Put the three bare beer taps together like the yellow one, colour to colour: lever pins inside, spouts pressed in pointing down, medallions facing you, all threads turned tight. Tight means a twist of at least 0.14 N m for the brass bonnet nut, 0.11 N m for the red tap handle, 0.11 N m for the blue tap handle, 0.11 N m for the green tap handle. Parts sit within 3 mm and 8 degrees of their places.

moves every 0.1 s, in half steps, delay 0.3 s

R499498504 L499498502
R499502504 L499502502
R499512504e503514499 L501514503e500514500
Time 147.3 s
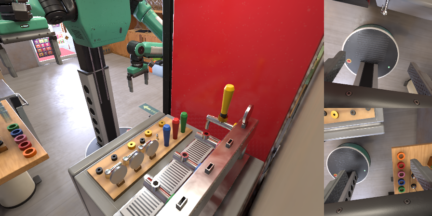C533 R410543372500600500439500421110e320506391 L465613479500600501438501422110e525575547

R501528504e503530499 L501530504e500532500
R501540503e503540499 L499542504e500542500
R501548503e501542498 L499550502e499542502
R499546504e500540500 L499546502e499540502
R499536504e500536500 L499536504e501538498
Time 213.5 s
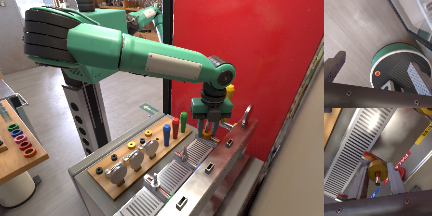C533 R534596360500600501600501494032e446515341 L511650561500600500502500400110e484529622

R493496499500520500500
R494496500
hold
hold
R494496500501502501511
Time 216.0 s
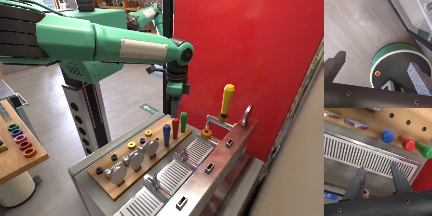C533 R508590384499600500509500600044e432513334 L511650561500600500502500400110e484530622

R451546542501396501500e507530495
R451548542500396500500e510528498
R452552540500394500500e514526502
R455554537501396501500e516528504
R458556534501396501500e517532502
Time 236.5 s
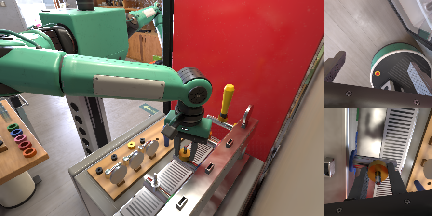C533 R514595338499600501413499549033e423524327 L511650561500600500502500400110e485529621

R496498499497612500500
R496498499497612500500
R496498499497612500500e506486505
R496498499497612500500
R496498499496610502500
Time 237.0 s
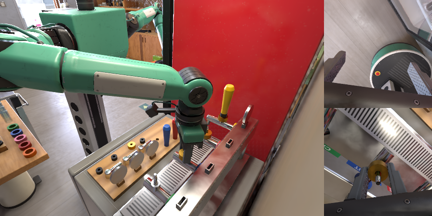C533 R514595338499600501498499600033e424522327 L511650561500600500502500400110e485529621

R496498499497610503500
R496498502499612501500e510488507
R497498500499612501500
R497498500499612501500
R497498500499612501500e509484508
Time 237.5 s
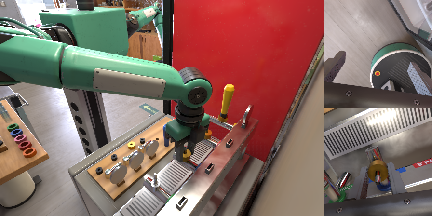C533 R514595338499600501585500552033e424519328 L511650561500600500502500400110e485529621

R497498500499612501500
R497498500499586501500
R497498500499542501500
hold
hold
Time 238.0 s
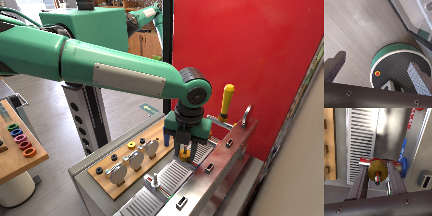C533 R514595338499600501588502452033e425515329 L511650561500600500502500400110e485529621

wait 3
R499496501
hold
hold
R499496501501500499511
hold
R497498500500500500500
hold
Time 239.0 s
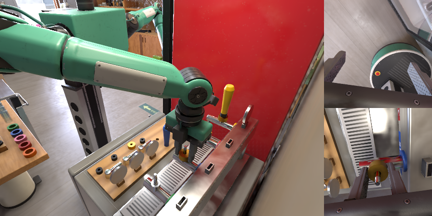C533 R514595338498600501577502437034e426514330 L511650561500600500502500400110e485529621

R496500499500476500500
R496500499500430500500
R497500500501400501500
R497500500503390500500e504512498
R497498500501388499500
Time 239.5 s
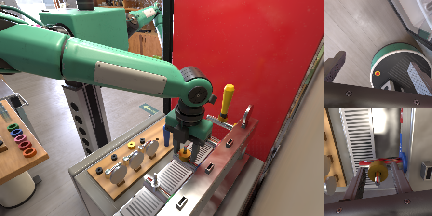C533 R514595338499600501586502448043e425514329 L511650561500600500502500400110e485529621

R497498500501388499500
R497498500501390501500
R499498499500390500500
R497498500501388499500e501508499
R497500500503388500500
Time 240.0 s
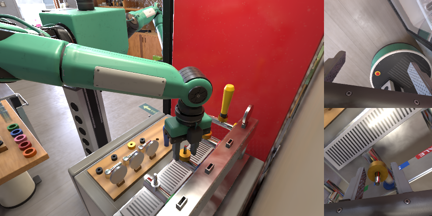C533 R514595338498600501588501547043e424518328 L511650561500600500502500400110e485529621

R497498500503390500500
R497500500500390500500
R497498500501388499500
R497498500503388500500e501510499
R499498499500388500500
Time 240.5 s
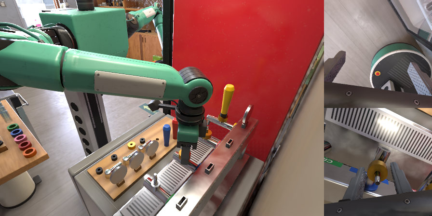C533 R514595338498600501504499600043e424521327 L511650561500600500502500400110e485529622

R497498500500390500500
R497500500503390500500e503508500
R497500500503388500500
R497498500501388499500
R497498500500388500500
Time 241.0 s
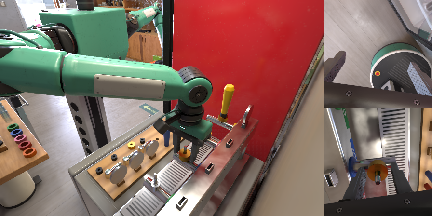C533 R514595338499600501416499554043e423524327 L511650561500600500502500400110e485529621

R499498499501390501500e504506501
R497500500501390501500
R497498500501414499500
R497498500500458500500
hold
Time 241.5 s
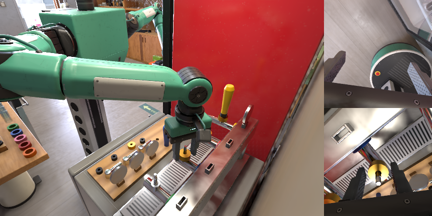C533 R514595338499600501411499454043e423526326 L511650561500600500502500400110e485529622

hold
R497498500500500500460
R497498500501500499460
R497498500501500499460
R499500501500500500490
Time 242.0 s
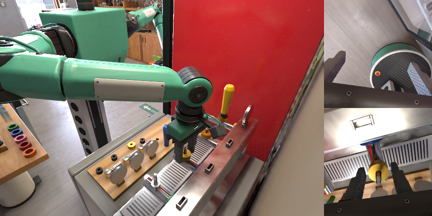C533 R514595338499600501428500430043e423527326 L511650561500600500502500400110e485529621

R499500501500524500490
R499500501500566500490e503492503
R499500501499596499500
R499500501499606499500
R497500500500606500500
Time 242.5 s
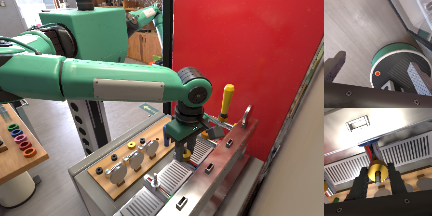C533 R514595338499600501419500441033e423527326 L511650561500600500502500400110e485529621

R497500500500606500500e507490504
R497500500497606500500
R497500500497606500500
R497500500500606500500
R497500500499606499500e507492504
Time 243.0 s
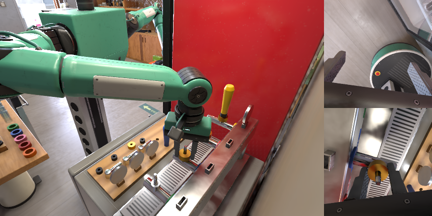C533 R514595338499600501406499534033e423525326 L511650561500600500502500400110e485529621

R497500500497606500500
R497498500497606500500
R497498500497606500500e507492504
R497498500497606500500
R496498502497606500500e506486505
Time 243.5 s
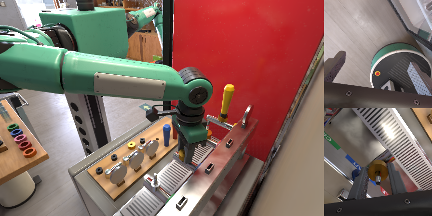C533 R514595338498600501477498597033e424523327 L511650561500600500502500400110e485529622

R496498502497606500500
R496498502497606500500
R496498502499606501500
R496498502499606501500e514486508
R496498502497606503500
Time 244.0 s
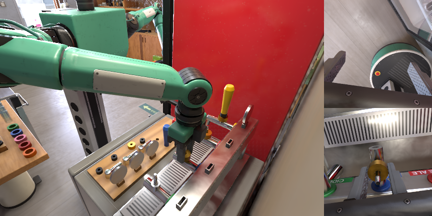C533 R514595338499600502570499572033e424520328 L511650561500600500502500400110e485529621

R496498502497606503500
R497498503499606501500
R499498501499592501500e512488508
R499498501500568500500
R497498500500544500500
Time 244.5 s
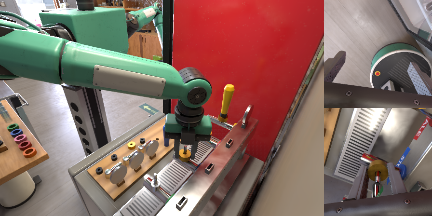C533 R514595338499600501598501482033e424517329 L511650561500600500502500400110e485529621

R496498499501524501500
R496498499501512501500
R496498499500508500500
hold
hold
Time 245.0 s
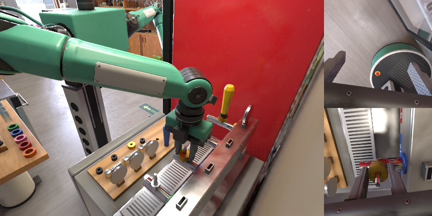C533 R514595338499600501580502440032e425515329 L511650561500600500502500400110e485529622

R496498499500504500512
hold
hold
hold
R499496501500500500500
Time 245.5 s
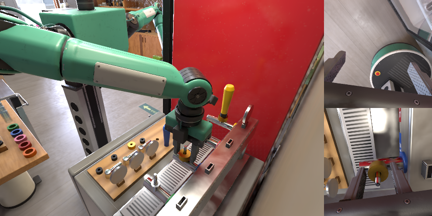C533 R514595338499600501579502439044e425515329 L511650561500600500502500400110e485529621

R499480501500496500500
R497462500500486500500
R493446502500456500500
R488440510500424500500
R474454525500406500500e479486497
R461474537503402500500e471490493
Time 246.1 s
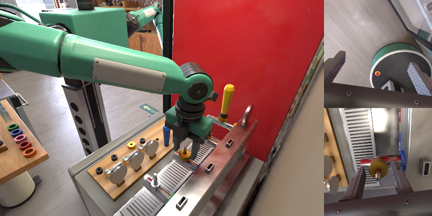C533 R514591338499600501581502442044e424513329 L511650561500600500502500400110e485529621

R452496546503402500500
R451512547500402500500
R451524545500400500500
R452528546501400501500
R452532546501402501500e480518490
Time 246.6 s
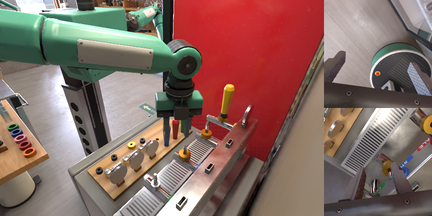C533 R507582346499600501598501521044e417511328 L511650561500600500502500400110e485529621

R455532543503402500500e481516491
R456534542503400500500e486520492
R456538542503402500500e488522492
R456538542500402500500e488520492
R456538542500400500500e494522495
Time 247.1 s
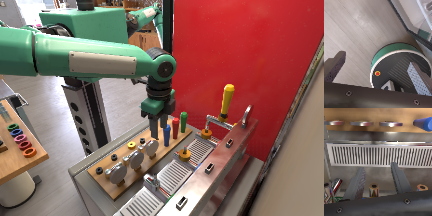C533 R494590358499600500541500591044e410516324 L511650561500600500502500400110e485529621

R456540542501400501500e494518495
R459540541503402500500
R461542540503402500500
R459544539500402500500e503520497
R458544537500400500500e504516498
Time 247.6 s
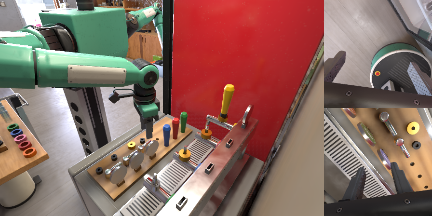C533 R483601369499600500451500587044e407521322 L511650561500600500502500400110e485529621

R459544539501400499500e510516501
R461546537501402501500
R462548536501402501500
R465552533500402500500e520518502
R469552528501404499500e524514506
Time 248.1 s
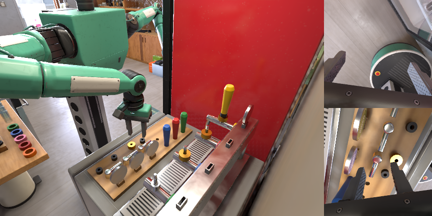C533 R473613380500600500401500513044e408526322 L511650561500600500502500400110e485529621

R478550521501424501500e520522502
R489544509500450500500e513532501
R496526502500476500500e506524500
R496506499500492500500
hold
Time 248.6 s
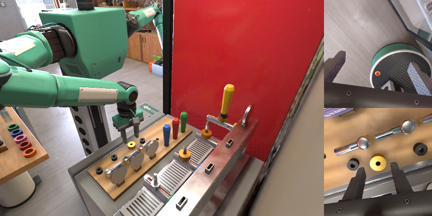C533 R465627388499600500426500433044e413532322 L511650561500600500502500400110e485529621

R497498500
R500500500
R500510500501502499500
R497522500
R497528500
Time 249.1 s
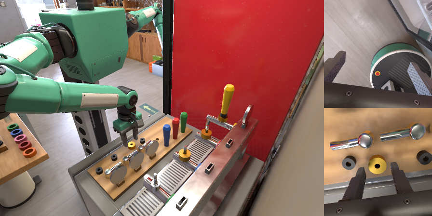C533 R465630388499600500434500425044e414535322 L511650561500600500502500400110e485529621

R499526499
R499516499
R497504500
hold
R497498500500500500460
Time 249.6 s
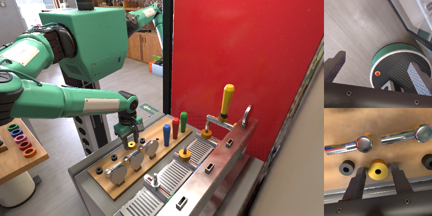C533 R465636388500600501433500426044e415538323 L511650561500600500502500400110e485529621

R499498499500500500460
R499498499500500500466
hold
hold
hold
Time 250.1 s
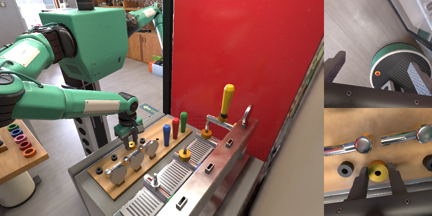C533 R465637388500600501433500426033e415538323 L511650561500600500502500400110e485529621

R499476499
R501450493
R510430471500496500500
R519420450e457450493
R525418434500496500500
R529424424500494500500
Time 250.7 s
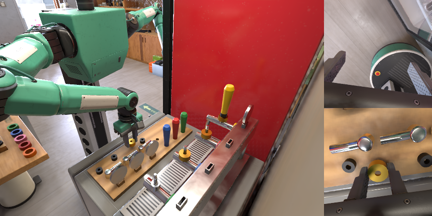C533 R465630387500600501434500425033e413536322 L511650561500600500502500400110e485529621

R532430418500494500500
R533432414500496500500
R533434414499496499500
R533438414499494499500
R533440414500494500500e492480503
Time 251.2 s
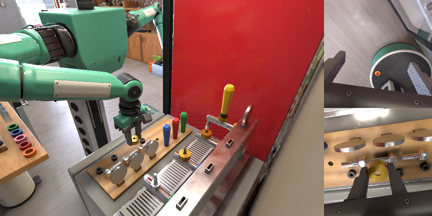C533 R473609367500600501438501422033e399525320 L511650561500600500502500400110e485529621

R533440411499496501500
R533440411497496500500
R534444409499494499500
R534448409500494500500
R534450409499496501500
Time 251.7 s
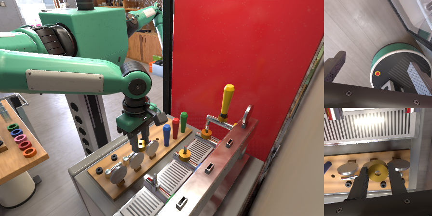C533 R483592344499600501441501419033e394521321 L511650561500600500502500400110e485529621

R533462416497496500500e531486507
R528478428499496499500e530492506
R516502455e524500503
R505520480
R500518494
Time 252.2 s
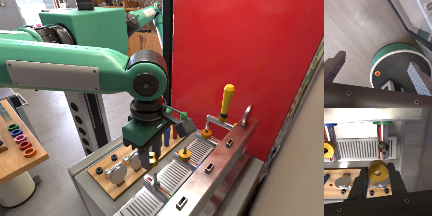C533 R493580320500600502445501416033e399518322 L511650561500600500502500400110e485529621

hold
hold
R496498502500498500500
hold
hold
